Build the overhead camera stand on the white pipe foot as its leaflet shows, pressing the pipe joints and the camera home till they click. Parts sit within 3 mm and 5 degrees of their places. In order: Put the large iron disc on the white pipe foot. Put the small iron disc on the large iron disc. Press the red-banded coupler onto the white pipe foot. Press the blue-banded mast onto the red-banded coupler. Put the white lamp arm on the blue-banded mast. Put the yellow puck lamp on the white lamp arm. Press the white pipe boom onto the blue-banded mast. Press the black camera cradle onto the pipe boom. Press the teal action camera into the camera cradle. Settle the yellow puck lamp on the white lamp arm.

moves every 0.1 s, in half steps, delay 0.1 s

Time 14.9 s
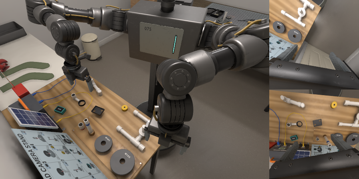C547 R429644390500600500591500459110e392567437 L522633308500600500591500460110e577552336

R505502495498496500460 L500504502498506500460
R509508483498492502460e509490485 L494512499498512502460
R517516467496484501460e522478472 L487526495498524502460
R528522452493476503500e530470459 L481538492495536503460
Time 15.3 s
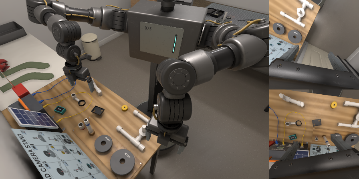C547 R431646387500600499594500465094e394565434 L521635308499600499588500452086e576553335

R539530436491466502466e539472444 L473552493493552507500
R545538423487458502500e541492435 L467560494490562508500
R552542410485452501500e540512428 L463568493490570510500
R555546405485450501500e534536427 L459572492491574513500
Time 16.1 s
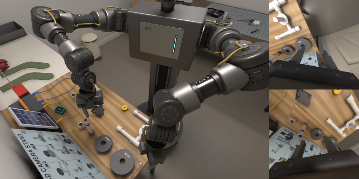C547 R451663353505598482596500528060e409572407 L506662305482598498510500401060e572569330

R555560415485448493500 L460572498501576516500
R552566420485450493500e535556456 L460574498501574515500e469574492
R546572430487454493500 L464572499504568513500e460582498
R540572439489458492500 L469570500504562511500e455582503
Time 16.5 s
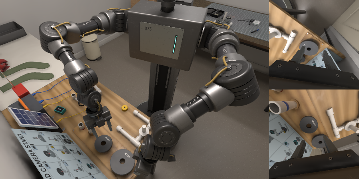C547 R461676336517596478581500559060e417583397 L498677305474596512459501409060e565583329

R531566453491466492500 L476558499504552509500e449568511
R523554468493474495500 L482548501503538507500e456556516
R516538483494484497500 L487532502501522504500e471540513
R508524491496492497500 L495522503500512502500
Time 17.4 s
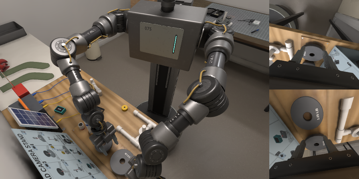C547 R467689328526594477567500575060e422594392 L494689305475594522433500425060e555597332

hold
R500508498 L500508500
R501520496 L498520500
R503534494 L498536500502500500500
R502542492500500502500 L496544497
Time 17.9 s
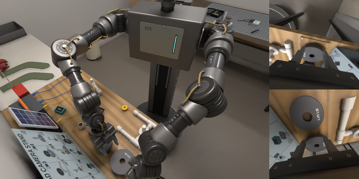C547 R467694328526594477567500575060e423597392 L493694305475594523434500425060e554600332

R503548494 L496548501
R503546494 L495544503
R505536497 L497534506
R507522493 L493522507
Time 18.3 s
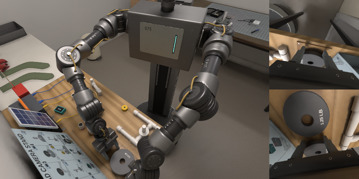C547 R468702327525594477566500575060e426604390 L493702306475594523433501425060e551608335

R510510492 L488510508
R512504490 L488504510
R512500492 L490500508
R512500490 L490500510
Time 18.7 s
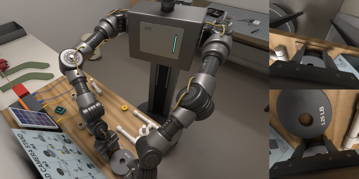C547 R469704326525594478566500575060e428605389 L491703307475594522434500425060e549609336

R512500488
hold
R512498490
hold
hold
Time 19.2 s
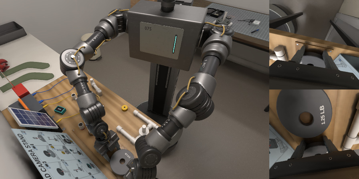C547 R469704326524595479565500576061e429605388 L491703306476594522433500425061e549609336

R512492490 L490494510
R512484490 L489484512
R512468492 L489468512
R515450495e494464499 L493452517
R522438504 L499442526
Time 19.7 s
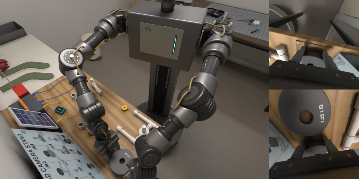C547 R469700326524595479566500575061e428602389 L491699306476595522434500425061e551604334

R528436516 L505440538
R537440528 L515446550
R545446539 L523452561
R555456553 L533460574
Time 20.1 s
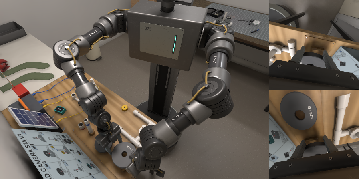C547 R474690333524595479566500575061e424594391 L496690313476595521434500425061e563594329

R560464560 L537466581
R563470565e493480505 L540470587e572474483
R563470565e500480502 L540472587e563474488
R563470565e507482497 L540472587
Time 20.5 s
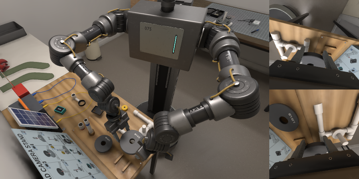C547 R485685349523595478567501575061e423590392 L507684329476595521434500424061e577589325

R563472563e511486494 L541474585
R560478558 L537480581
R553484551 L531488573
R544490537 L521492559
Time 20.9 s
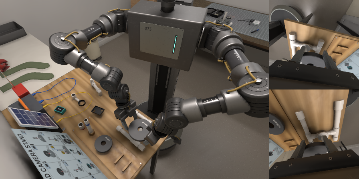C547 R493682360523595478567501574061e425588391 L516682341476595521435500424061e587586324

R536496525 L511498547
R526500511 L504500533
R520500502 L495502524
hold
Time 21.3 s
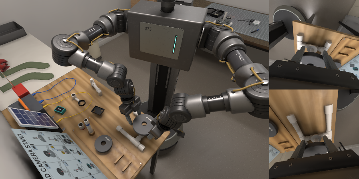C547 R497684365523595479567500574061e427590390 L519683346476595521434500424061e590588324

L489496514
R512492492
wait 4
R512494492 L487496514
R509500494 L487502514
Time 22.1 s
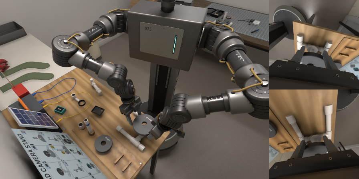C547 R497684365523595479567500574061e427590389 L519684346476595521434500425061e590588324

R509504494 L487506514
R510508492 L487510514
R510510492 L487512514
R512510492 L489512514
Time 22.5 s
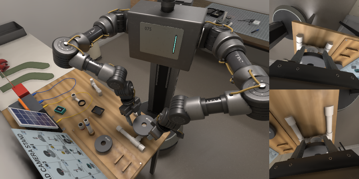C547 R497687366523595479567500575061e426593390 L519687346476595521434500425061e589590324

R512506492 L489508512
R512502490 L489504512
hold
hold
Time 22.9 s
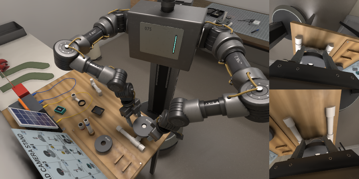C547 R497690366523595479567500575061e427595389 L519689346476595521434500424061e589592324

hold
R510502492e500502498 L487502514
R510514492 L487514514
R512526492 L488530512
R512534490 L489538512
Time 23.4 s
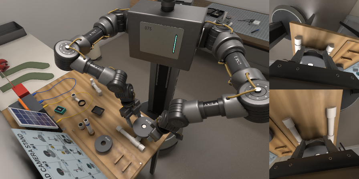C547 R497693366523595479567500575061e427598389 L519692347476595521434500424061e588595324

R512532490 L489534512e488528500
R512524492 L489524514e488518500
R512512492 L489512514
R512504492 L489504514
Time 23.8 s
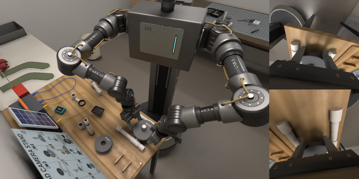C547 R497700366523595479567500575061e427604389 L519700346476595521434500424061e587599324

L489500512
hold
hold
hold
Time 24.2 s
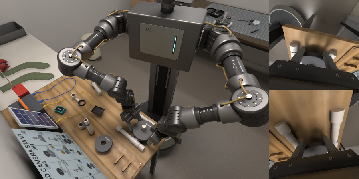C547 R497701366524595478566501575061e427604390 L519700347476595521434500425061e587600324

R505496497 L495496507
R498496502 L502496500
R492496509 L507496495
R488496512 L512496492
R490498510 L509498494
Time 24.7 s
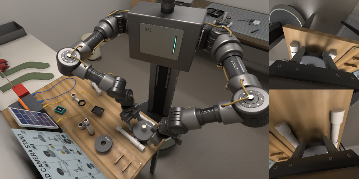C547 R496700367525594477566501575060e424605391 L520700346475594523433500425060e589600324

hold
L502500498
R500500500
hold
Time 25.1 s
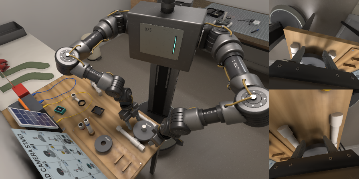C547 R495700367525594477567500575060e424605392 L521700345475594523433500425060e590600323

R500494500 L500496500
R500486500 L500488500
R496472497 L502472500
R493456497502500500500 L504456499
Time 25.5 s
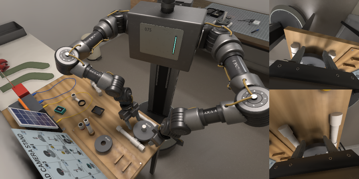C547 R495698367525594477567500575060e423603392 L521698345475594523433500425060e590598323

R482448488504502503540 L516442491498500498500
R468448477505506507540 L530432483497500495500
R448458461508508510540e497442504 L548430473493500493500e538434505
R428474449514510513540e499450504 L566436464492500490500e551432508
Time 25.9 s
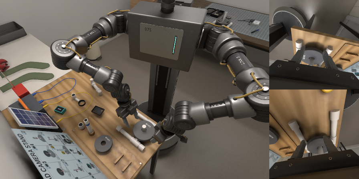C547 R490688364522595479568501573070e422592393 L525686343476595521433500425060e596587324

R410490438517514516533e504466501 L582446455492500490500e561440512
R400504430519516518500e511482494 L593452449490500488500
R400514430517514518500e519496487 L598456446491500486500
R405522435517514516500e528508481 L602458444489500486500
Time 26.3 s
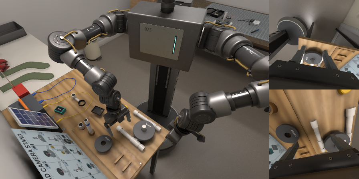C547 R471687351510599489575500566110e424588392 L542675333483598515434500425060e610576327

R419522446514512513500e535510478 L600458444489500486500e569472522
R439522458512510511500 L600458446489500486500e571488522
R457518471509506508500 L596462447488500488500e563488522
R475516483503504505500 L589470450490500488500e549482522
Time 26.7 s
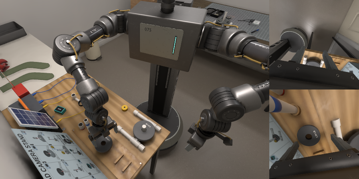C547 R456691340502600499580499560110e430590387 L563666322492599507434500425060e624572332

R487510491 L575480460492502488500
R494504499500500502500 L557486468494502491500
L539494477495500493500
L523502486
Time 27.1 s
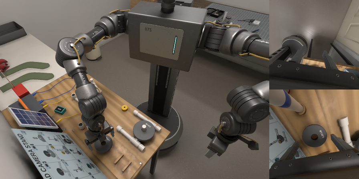C547 R454693339500600500581500559110e431591387 L577662314499600502433500426060e630570335

L511506494498500498500
hold
R500500500
hold
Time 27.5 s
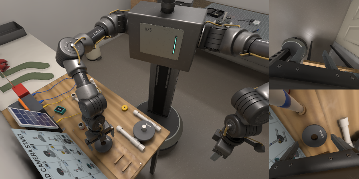C547 R454693339500600500581500559110e431591387 L579663313500600501433500425060e631570335

hold
R500506500
R500514502
R499526504
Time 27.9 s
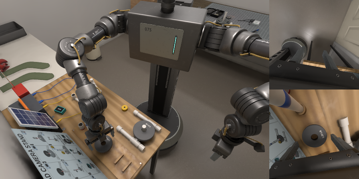C547 R454694339500600500581500559110e432592387 L579663313500600501433500425060e631570335

R499532504
R502528502
R502520500
R500510500
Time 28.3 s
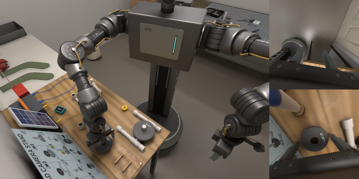C547 R454700339500600500581500559110e432596386 L579663313500600501433501425060e631570335

R500504500
R500500500
R500500500500500500460
R500498500500500500460
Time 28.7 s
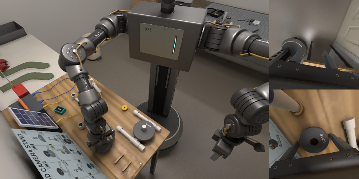C547 R454701339500600500581500559110e432597386 L579663313500600501433500425060e631570335

R500500500500500500460
R500500500500500500460
R500500500500500500460
R500500500500500500490
R500500500500500500490
R500500500500500500490
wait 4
R500492500
R500482500
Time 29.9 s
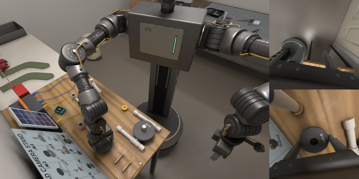C547 R454700339500600500581500559093e432597386 L579663313500600501433501425060e631570335

R508466502
R519452506500498500500
R537438511500496500500
R552436516500494500500
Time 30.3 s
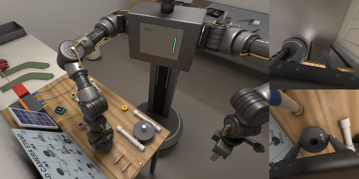C547 R456694340500600500580500560093e432591387 L579663313500600501433501425060e631570335

R573444522500492500500
R588456527500490500500e533466488
R600464532500488500500e544470484
R604470532500488500500e550480481
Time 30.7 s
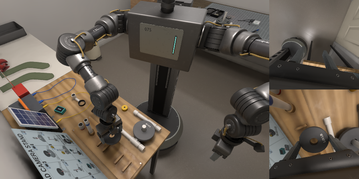C547 R472684345500600500576500565093e438584385 L579663313500600501433501425060e631570335

R606476533500488500500e555490480
R604480532500488498500e563490480
R598488531502490498500e563492482
R586494527500490498500e562496484
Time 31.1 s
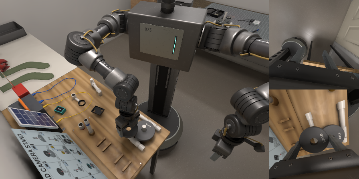C547 R493680351500600500571500571093e450582381 L579663313500600501433501425060e631570335

R571498522500492500500
R552500516500494500500
R530504512
R515506507
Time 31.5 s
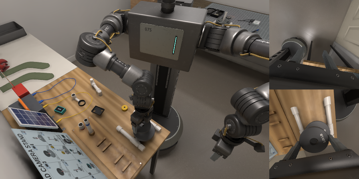C547 R506680355500600500567500574093e458583379 L579663313500600501433500425060e631570335

hold
R502498500
hold
hold
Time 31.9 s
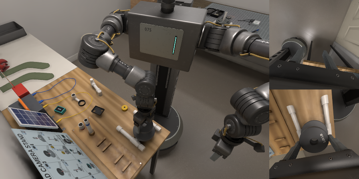C547 R508681356500600500567500574093e459584378 L579663313500600501433501425060e631570335

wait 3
R500500502
R500504502
R502508502498500500500
R502510500
R500512502
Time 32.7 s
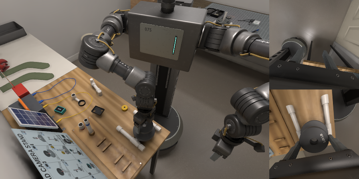C547 R508683356500600499567500574093e459585378 L579663313500600501433501425060e631570335

R500516502
R500524502
R500530500
R500530500
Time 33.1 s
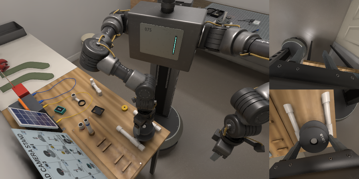C547 R508689356500600500567500574093e459589378 L579663313500600501433501425060e631570335

R500526500
R500518500
R500510502
hold
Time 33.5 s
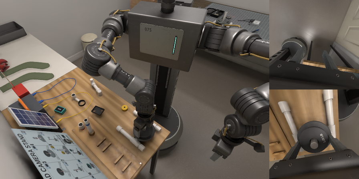C547 R508694356500600500567500574093e460593377 L579663313500600501433501425060e631570335

hold
R500500502500500500515
hold
hold
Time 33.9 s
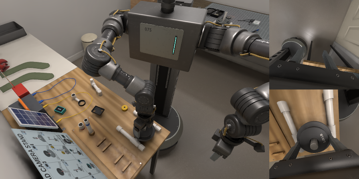C547 R508694356500600500567500574104e459593377 L579663313500600501433500425060e631570335

hold
hold
R500500500
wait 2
R500490500
R500476500
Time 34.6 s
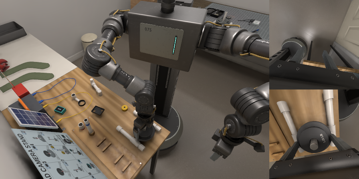C547 R508693356500600500567500574108e459593377 L579663313500600501433501425060e631570335

R500452500
R500432502e493442507
R500420500
R500422502
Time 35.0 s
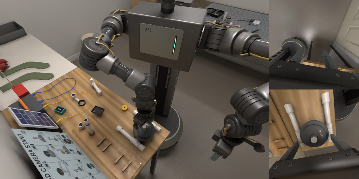C547 R508681356500600499567500574108e458583379 L579663313500600501433501425060e631570335

R500442502
R498464500 L500500500
R498484500
hold
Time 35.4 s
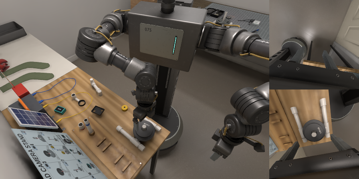C547 R508672356500600499567500574108e457577380 L579663313500600501433500425060e631570335

hold
hold
B492500503
B478500508
R503496505 B463500514
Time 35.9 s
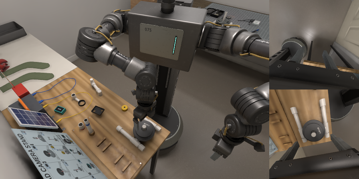C547 R510673358501600500566499575108e460577383 L581664316500600501434501425060e634570339

B452499518
B445499521
L503496507 B443499521
B448499519
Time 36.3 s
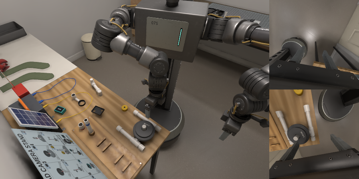C547 R525672379500600499562500579108e473577399 L599663341500600500439500421060e649570366

B456499516
B468500511
R498502498 B484500505
hold
